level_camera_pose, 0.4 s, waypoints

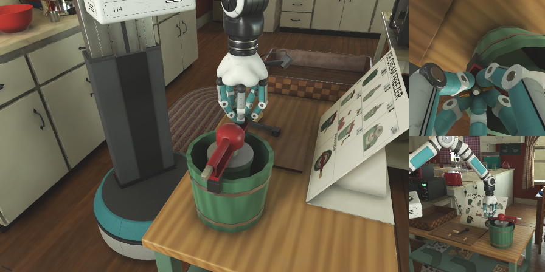R 69 362 599, 0 100 -1, -67 -1 -74, 9, tips 0 -18 145, 16 -9 146, 7 8 147, -3 8 147, -11 0 146. Camera 572, -2 57 82, 100 4 0
R517591400500600499433499426009t500500500i500500500m500500500r500500500l500500500

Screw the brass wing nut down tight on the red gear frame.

R517591401500600499405500470013t500517490i474515481m480475475r516475476l529503479
